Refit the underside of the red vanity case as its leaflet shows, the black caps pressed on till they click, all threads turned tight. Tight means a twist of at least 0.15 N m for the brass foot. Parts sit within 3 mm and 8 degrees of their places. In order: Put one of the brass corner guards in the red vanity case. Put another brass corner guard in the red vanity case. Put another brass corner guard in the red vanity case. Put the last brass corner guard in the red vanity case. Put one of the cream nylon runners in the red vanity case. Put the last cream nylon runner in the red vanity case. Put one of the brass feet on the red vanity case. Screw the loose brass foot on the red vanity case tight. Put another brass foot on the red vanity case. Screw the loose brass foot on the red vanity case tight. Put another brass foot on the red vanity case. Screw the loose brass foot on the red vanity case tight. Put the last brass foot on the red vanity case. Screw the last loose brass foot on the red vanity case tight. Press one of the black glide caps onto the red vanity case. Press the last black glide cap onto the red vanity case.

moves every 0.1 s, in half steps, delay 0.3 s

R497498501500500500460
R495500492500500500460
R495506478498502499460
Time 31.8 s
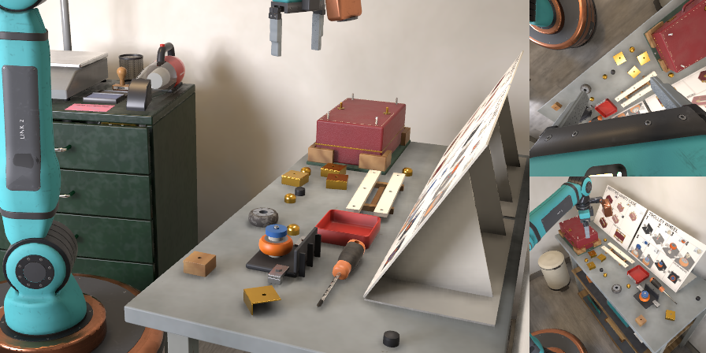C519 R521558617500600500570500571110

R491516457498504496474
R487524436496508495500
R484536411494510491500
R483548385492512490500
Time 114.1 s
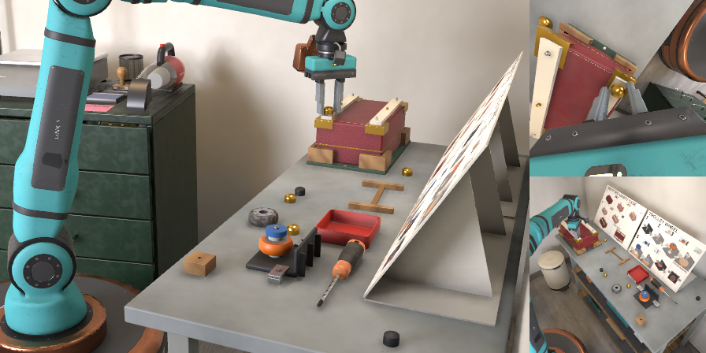C519 R542599656500600500422500438033

R497498501500424500500
hold
hold
hold
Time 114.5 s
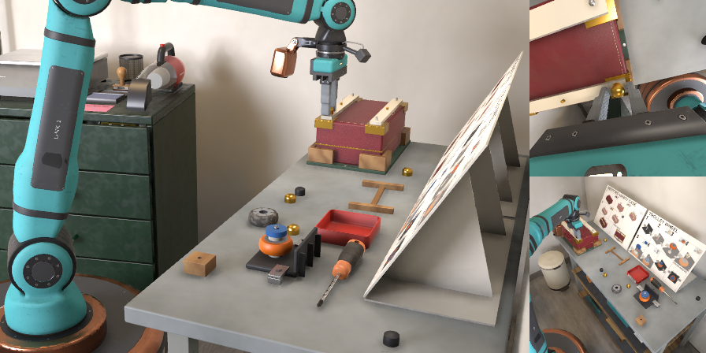C519 R542599656500600501475501403033

hold
R497496498498502499467
hold
R498496499500500500500
hold
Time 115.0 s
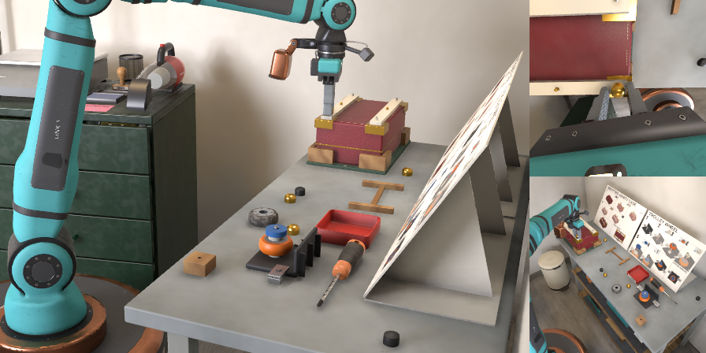C519 R542599656500600500484500401033

R497498501500502500500
R497498501500516500500
R497498501500536500500
R497498501500572500500
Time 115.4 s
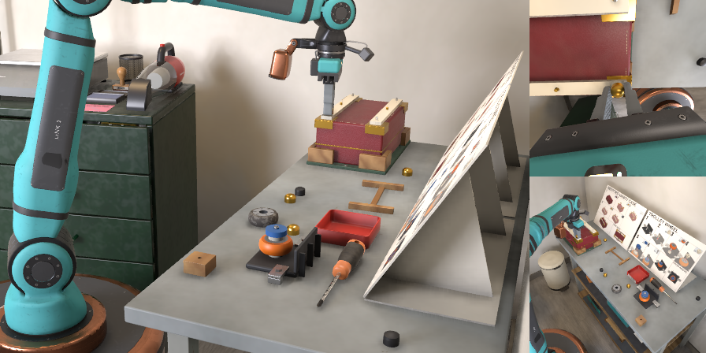C519 R542599656500600500483500401023

R497498501500604500500
R497496501500626500500
R497496501500636500500
R497496501500640500500
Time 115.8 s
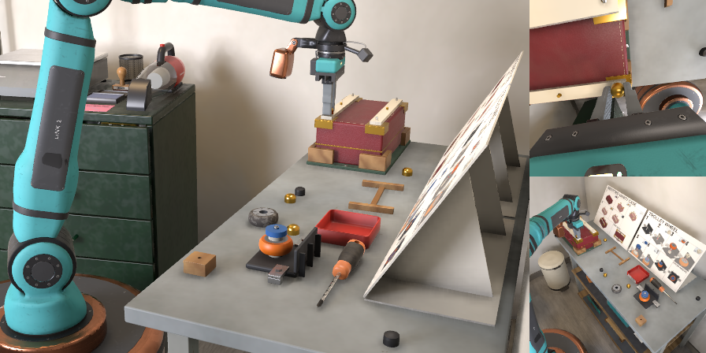C519 R542599656500600500460500408023

R497496501500642500500
R497496501500642500500
R497496501500642500500
R497496501500642500500
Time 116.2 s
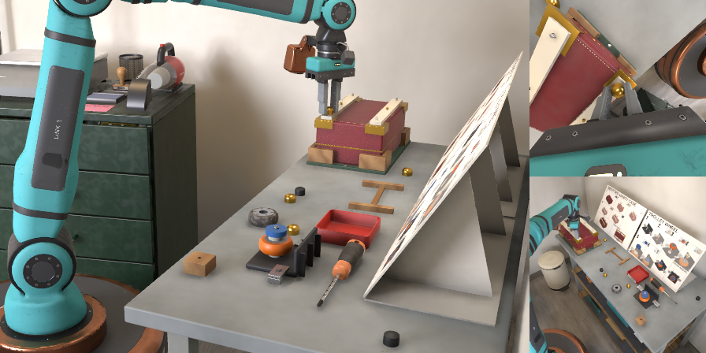C519 R542599656500600500408500460023

R497496501500642500500
R497496501500640500500
R497496501500640500500
R497496501500642500500
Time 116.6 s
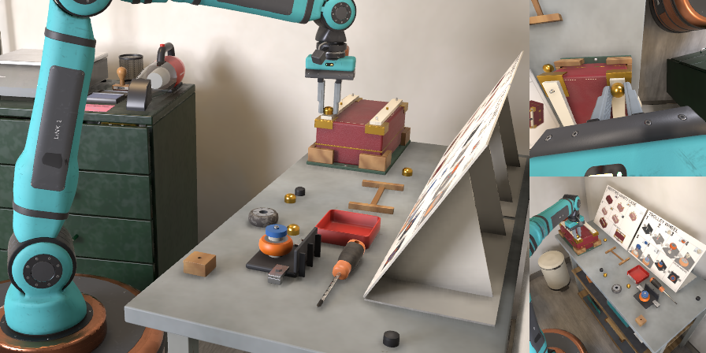C519 R542599656500600500407500538023

R497496501500642500500
R497496501500642500500
R498496499498642499500
R498496499498642499500
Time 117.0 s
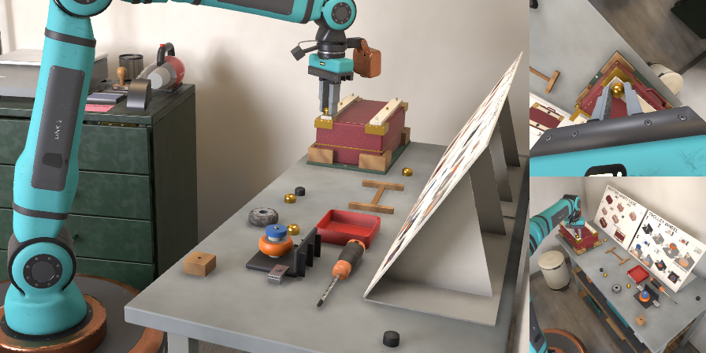C519 R542599656500600500461500592023

R498496499498642499500
R498496499498642499500
R498496499498642499500
R498496499500640500500
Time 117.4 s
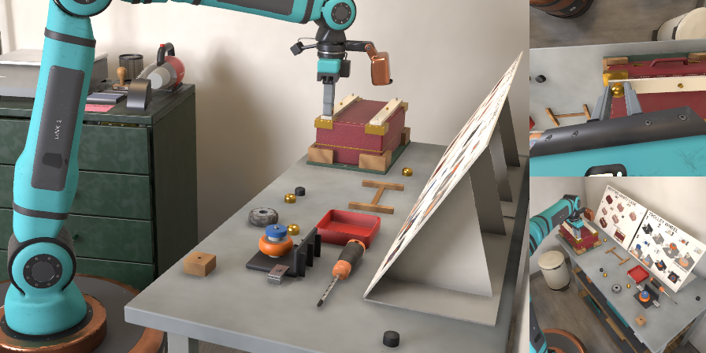C519 R542599656500600500539500592023

R498496499500640500500
R498496499500642500500
R498496499499642502500
R497496501499642502500
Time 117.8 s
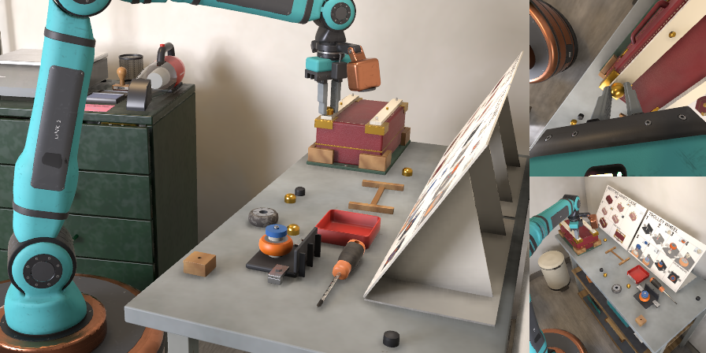C519 R542599656500600500593500538023

R497496501499634502500
R497496501500598500500
hold
hold
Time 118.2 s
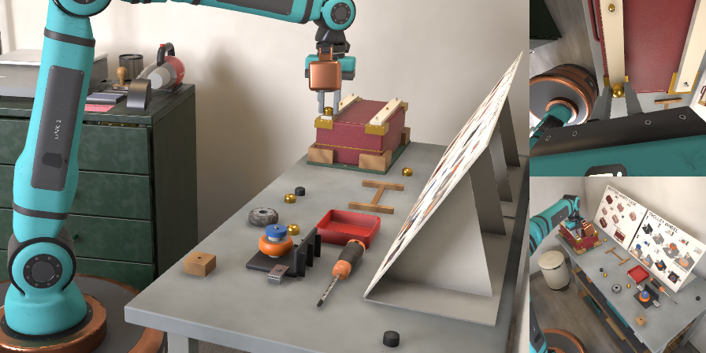C519 R542599656500600500592500460023

R498496499500506500500
hold
hold
hold
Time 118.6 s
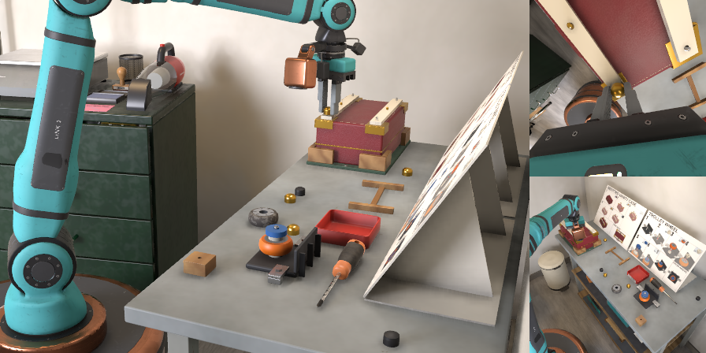C519 R542599656500600500574500433023

R497496501500500500510
R497496501500500500509
hold
hold
R497498501500492500500
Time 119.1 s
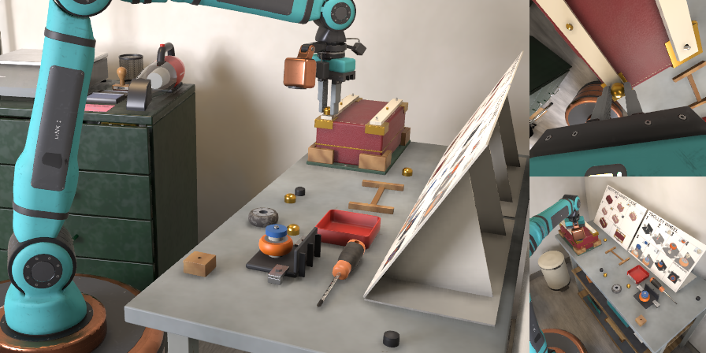C519 R542599656500600500574500432032

R498498499500476500500
R498498499500446500500
R497498498500412500500
R496498500500384500500
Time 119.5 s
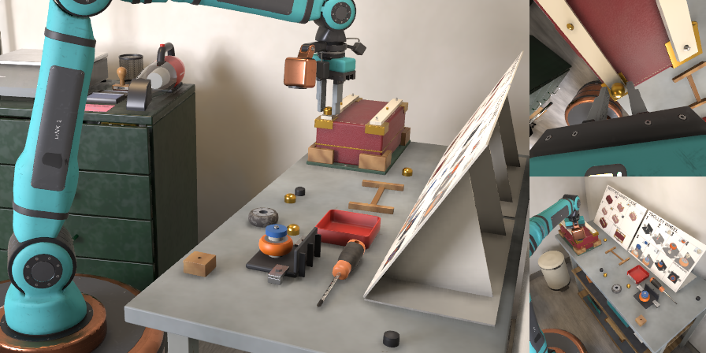C519 R542599656500600500576500435032

R496498500500366500500
R497496501500360500500
R497496501500358500500
R497496501501358498500
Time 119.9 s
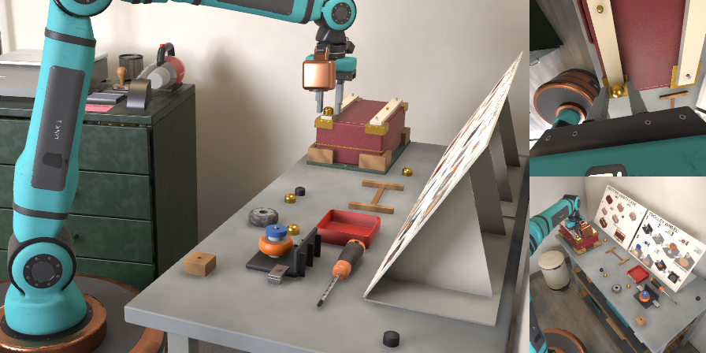C519 R542599656500600500600500496032

R497498501501358498500
R497498501501358498500
R498498499500360500500
R498498499500360500500
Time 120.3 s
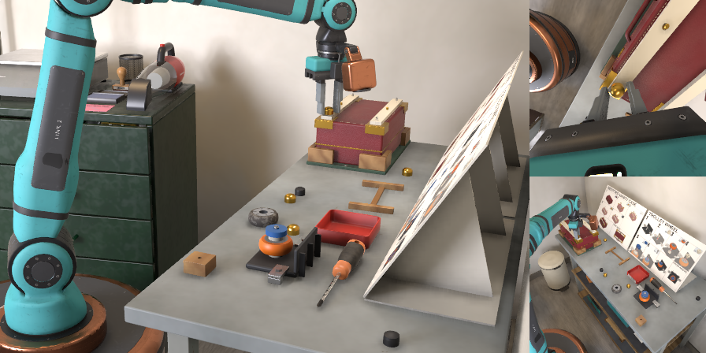C519 R542599656500600500580500561032

R498496499500360500500
R497496501501358498500
R496496500501358498500
R496498500501358498500
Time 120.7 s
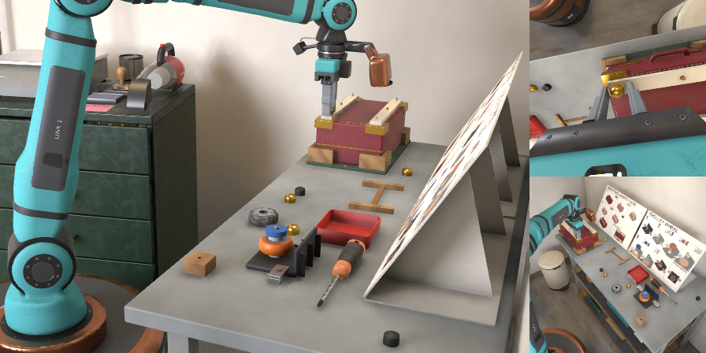C519 R542599656500600500513500599032

R497498501500358500500
R498498499500358500500
R498496499500358500500
R498496499502360501500
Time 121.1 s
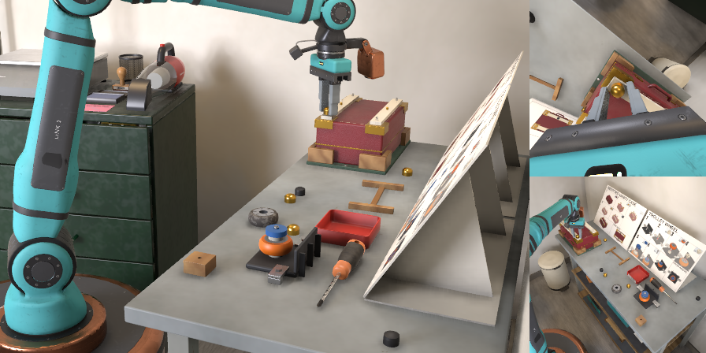C519 R542599656500600500439500579032

R497496501502360501500
R497498501500358500500
R497498501500358500500
R497498501500358500500
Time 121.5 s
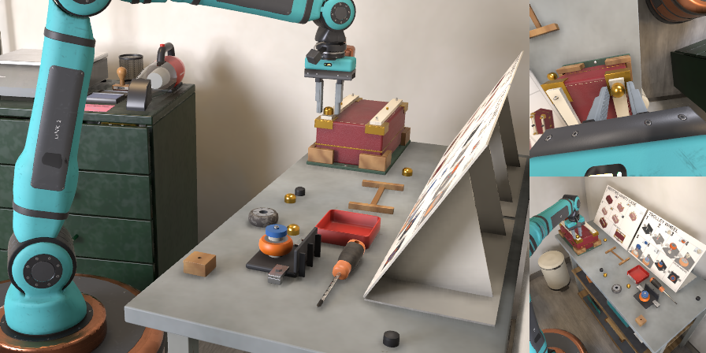C519 R542599656500600500400500502032

R498496499500358500500
R498496499500358500500
R498496499500358500500
R497498501500382500500
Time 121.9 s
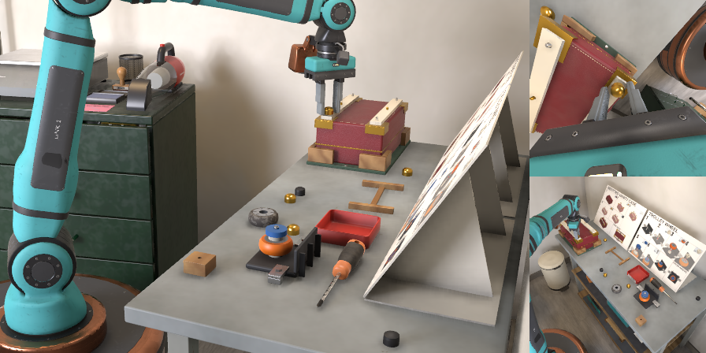C519 R542599656500600500422500437032

R497498501498426499500
R497498501498466499500
hold
hold
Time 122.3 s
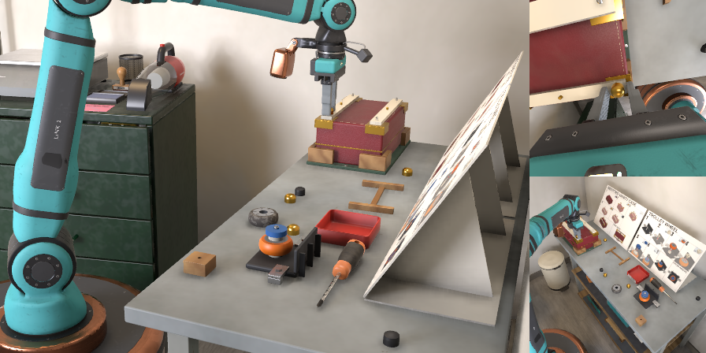C519 R542599656500600501479501402032

hold
R497496501500500500468
hold
hold
hold
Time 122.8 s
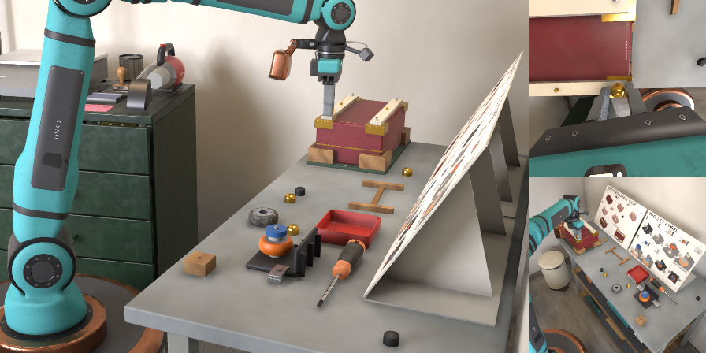C519 R542599656500600500483500401024

R497498501500502500500
R497498501500516500500
R497498501500536500500
R497498501500572500500
R497498501500604500500
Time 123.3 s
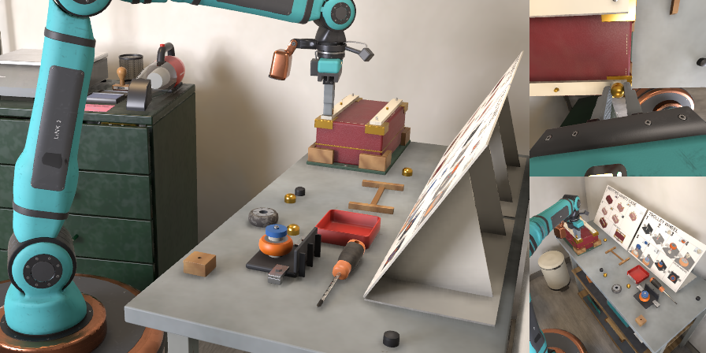C519 R542599656500600500482500402023

R497498501500626500500
R497498501500636500500
R497498501500640500500
R497496501500642500500
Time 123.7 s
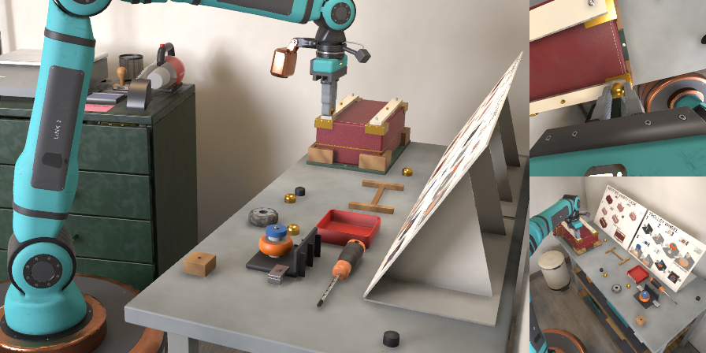C519 R542599656500600500445500416023

R497496501500642500500
R497496501500642500500
R497496501501642498500
R497496501501642498500
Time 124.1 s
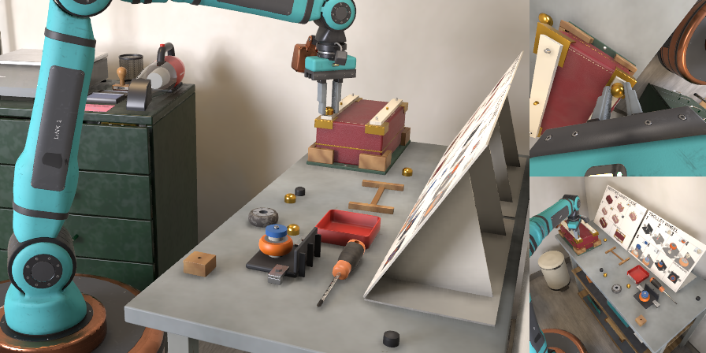C519 R542599656500600500401500489023

R497496501501640498500
R497496501501640498500
R498496499500642500500
R498496499500642500500
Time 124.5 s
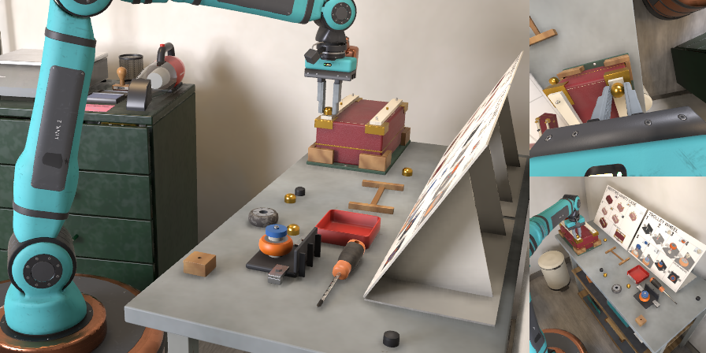C519 R542599656500600500422500563023

R498496499500642500500
R498496499498642499500
R497496501498642499500
R497496501498642499500
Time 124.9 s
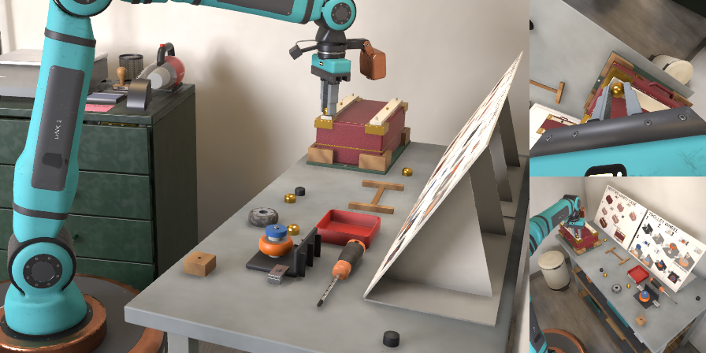C519 R542599656500600500480500598023

R498496499498642499500
R498496499500640500500
R498496499499640502500
R498496499499642502500
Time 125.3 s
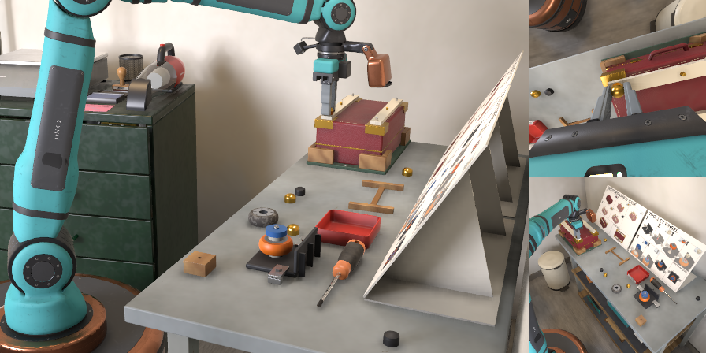C519 R542599656500600501556499583023

R498496499499642502500
R498496499499642502500
R498496499499642502500
R498496499499634502500
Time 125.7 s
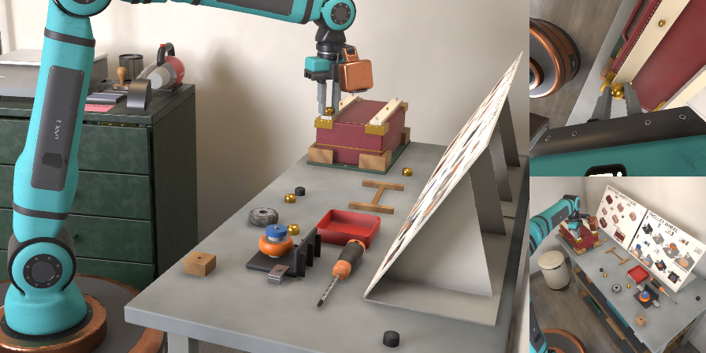C519 R542599656500600501598500519023

R497496501499598502500
hold
hold
R497496501500506500500
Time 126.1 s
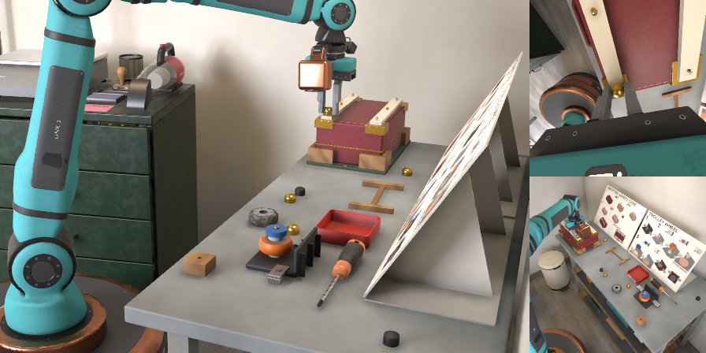C519 R542599656500600500580500440023

hold
hold
hold
R498496499500500500510
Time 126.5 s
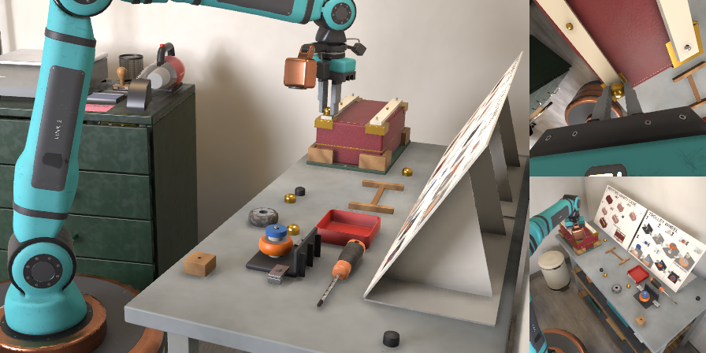C519 R542599656500600500574500433023

hold
hold
hold
R496498500500492500500
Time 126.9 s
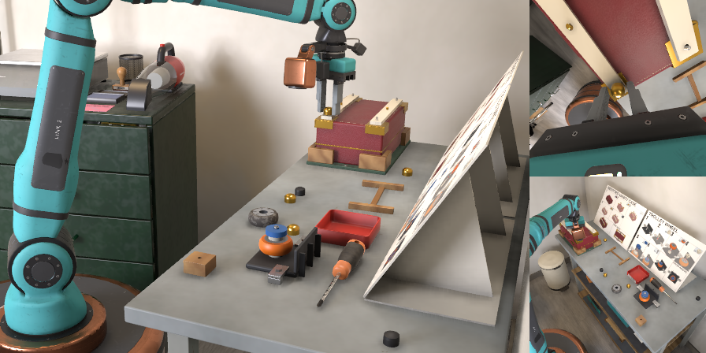C519 R542599656500600500574500432033

R496498500500476500500
R497498501500448500500
R497498501501412498500
R497498501501382498500
R497498501500366500500
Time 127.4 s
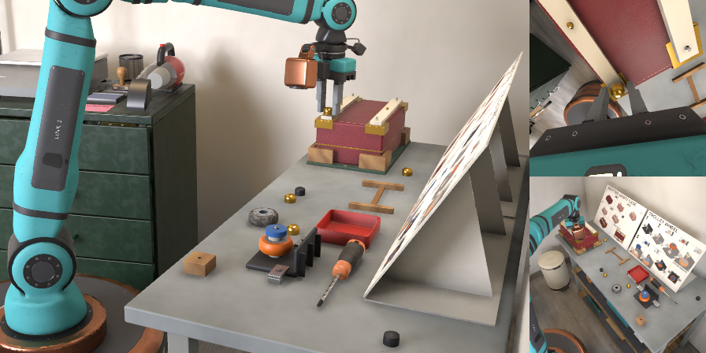C519 R542599656500600500581500441033

R497496501500360500500
R497498501500358500500
R497496501501358498500
R497498498501358498500
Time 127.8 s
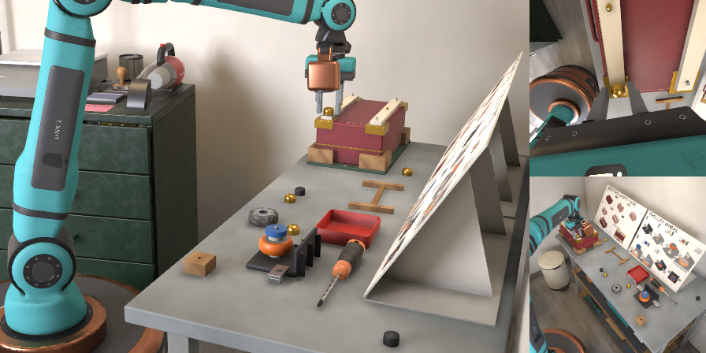C519 R542599656500600500600500505033

R497496498501360498500
R498498499500360500500
R497496501500358500500
R497498501500358500500
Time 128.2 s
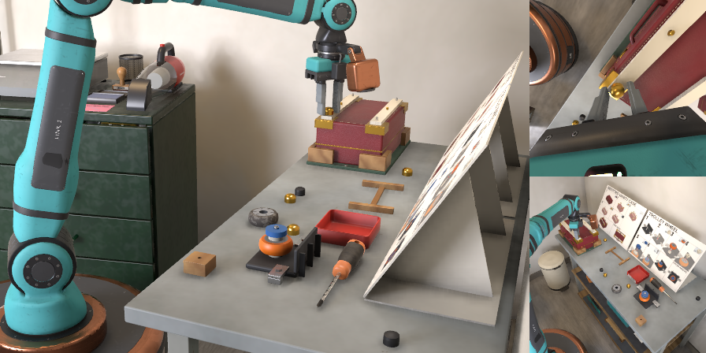C519 R542599656500600500573500568033

R497496501501358498500
R498496499501358498500
R498496499501358498500
R498498499500360500500
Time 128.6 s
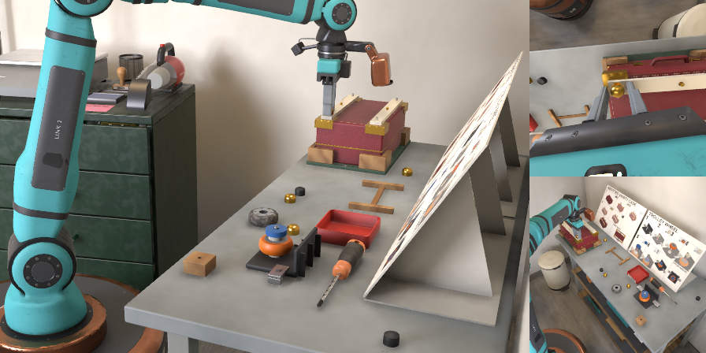C519 R542599656499600500503500600033

R497498501500360500500
R497498501500360500500
R497498501502358501500
R496496500502358501500
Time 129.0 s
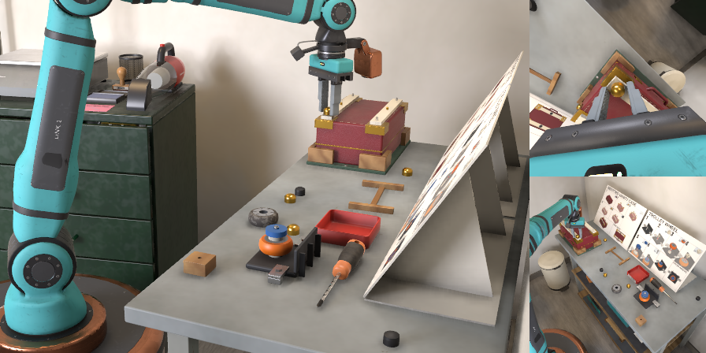C519 R542599656500600500424500565033

R498496499500358500500
R498496499500358500500
R497498501500358500500
R497498501500358500500
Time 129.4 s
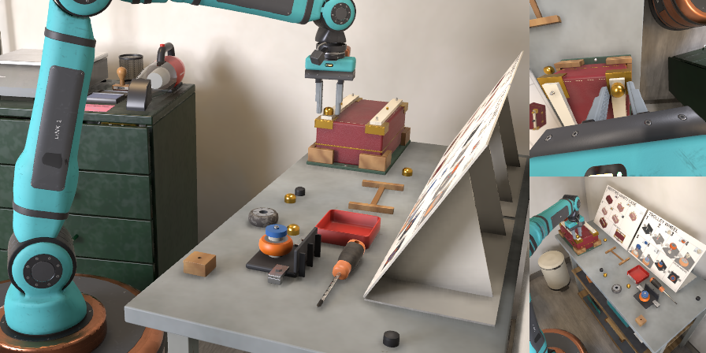C519 R542599656500600500400500492033

R497498501500360500500
R498496499500360500500
R498496499500382500500
R497496501500424500500
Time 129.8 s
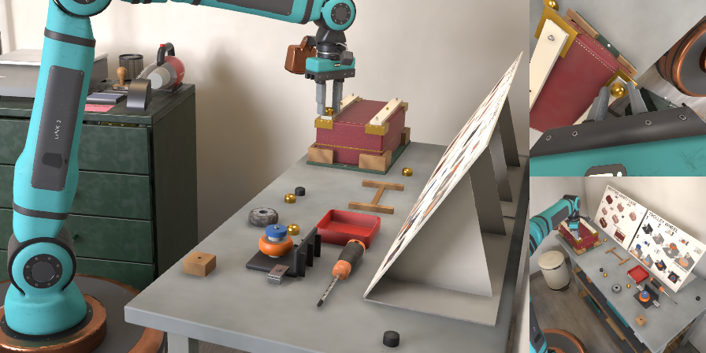C519 R542599656500600500436501423033

R497498501
hold
hold
R497498501498500499500
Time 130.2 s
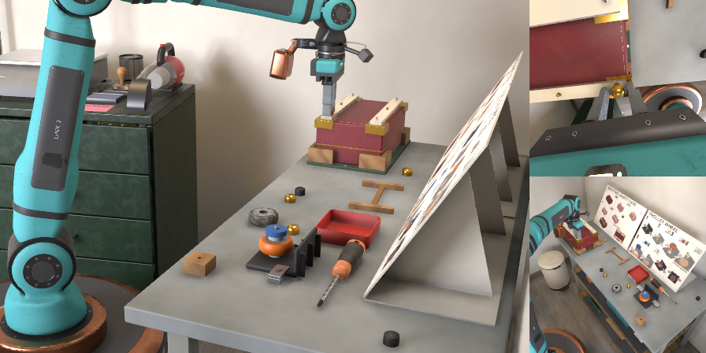C519 R542599656500600501481501402033

hold
hold
R497496498500500500467
hold
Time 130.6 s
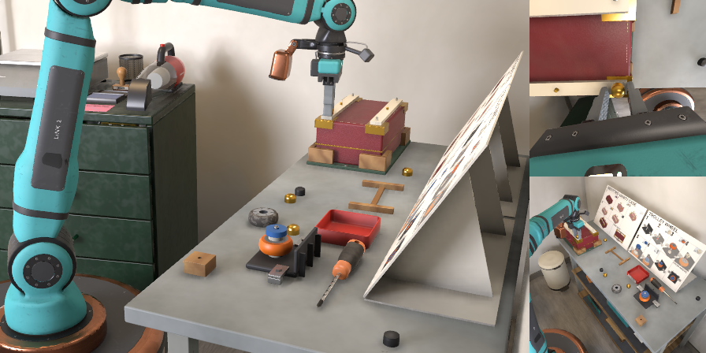C519 R542600656500600500483500401033

hold
hold
R497496501500502500500
R497496501500516500500
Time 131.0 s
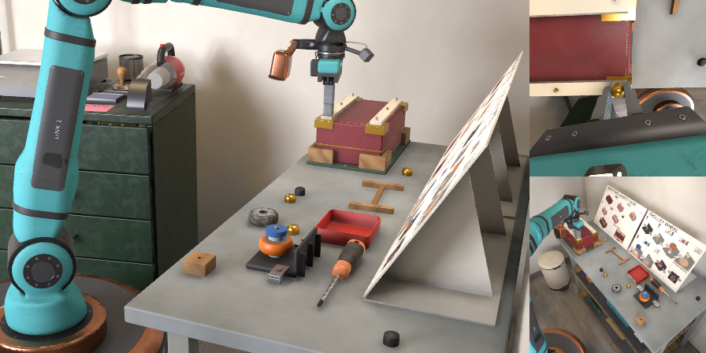C519 R542600656500600500483500401022

R497496501500536500500
R498496499500572500500
R498496499500604500500
R498496499500626500500
R498496499500636500500
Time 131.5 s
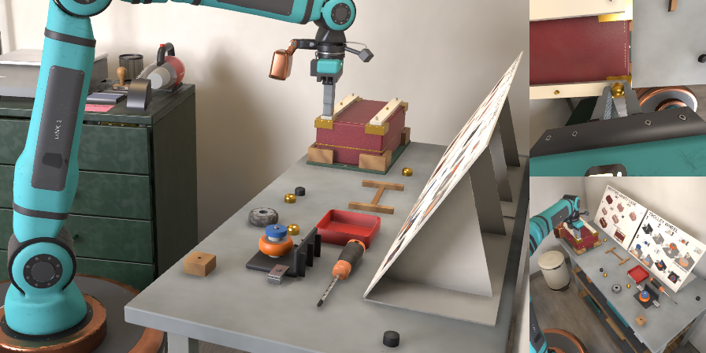C519 R542600656500600500472500404022

R498496499500640500500
R498496499500642500500
R498496499500642500500
R497496501500642500500
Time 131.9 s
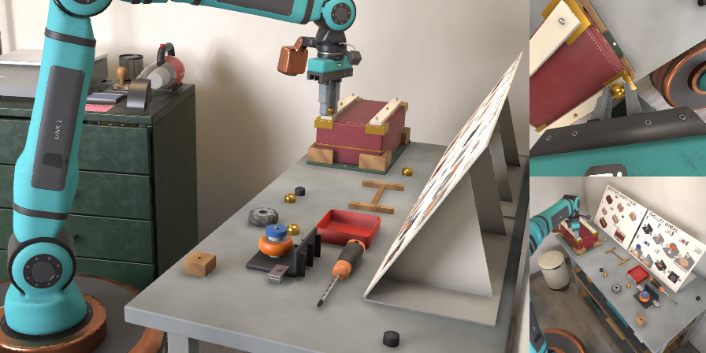C519 R542600656500600500413500451022

R497496501500642500500
R497496501500642500500
R497496501500642500500
R497496501500642500500
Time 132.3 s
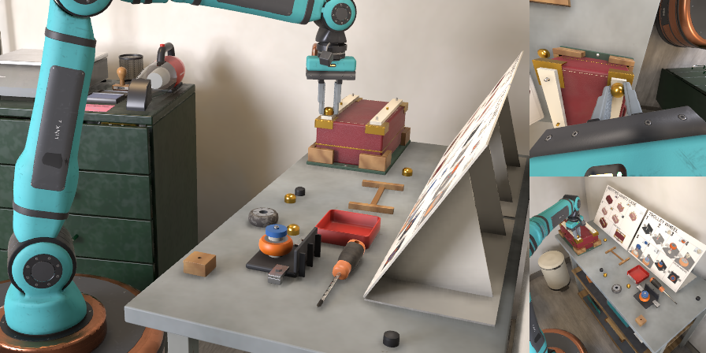C519 R542600656500600500402500518022

R497496501500642500500
R498496499498640499500
R498496499498640499500
R498496499498640499500
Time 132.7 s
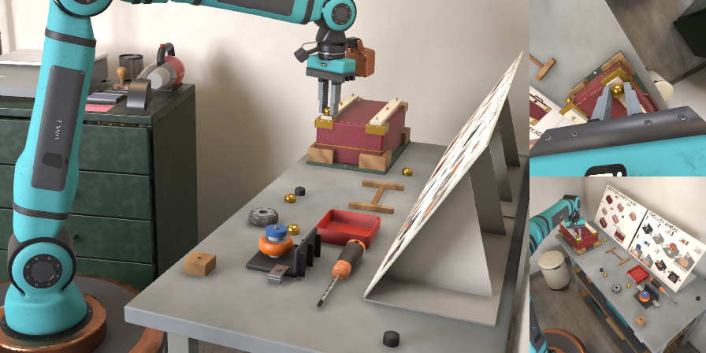C519 R542600656500600500444500583022

R498496499498642499500
R497496501498642499500
R497496501498642499500
R497496501500642500500
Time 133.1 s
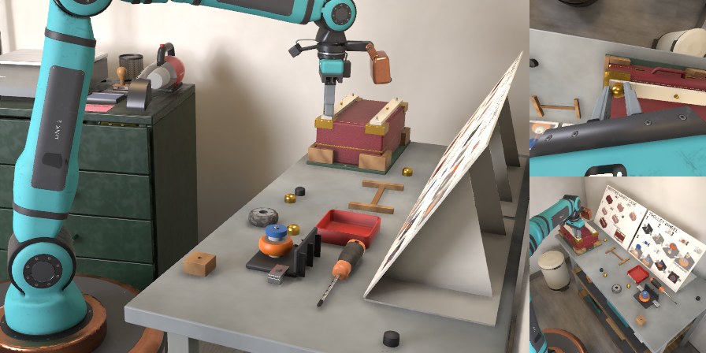C519 R542600656500600500519500598022

R497496501500642500500
R498496499500642500500
R498496499500642500500
R498496499500642500500
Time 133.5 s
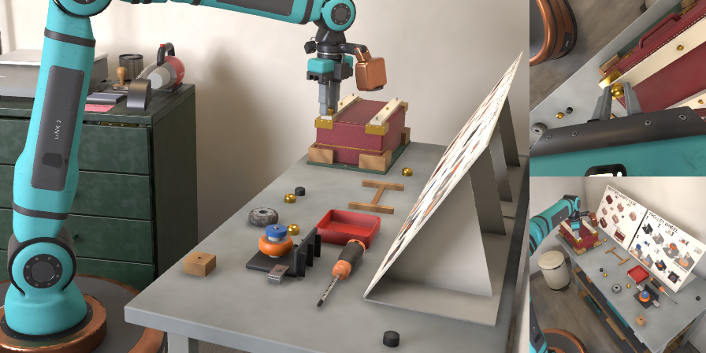C519 R542600656500600500584500555022

R497496501500642500500
R497496501500634500500
R497496501500598500500
hold
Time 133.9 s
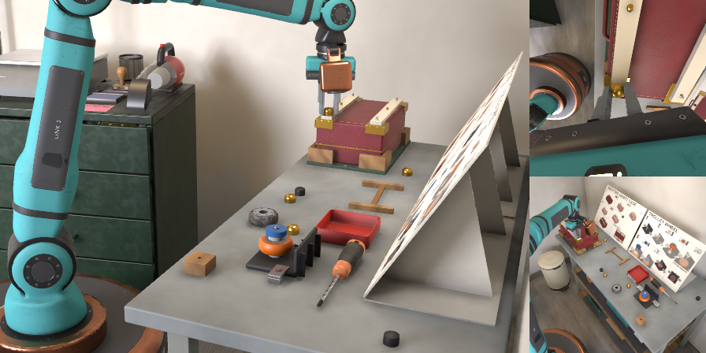C519 R542600656500600500598500479022

hold
hold
hold
hold
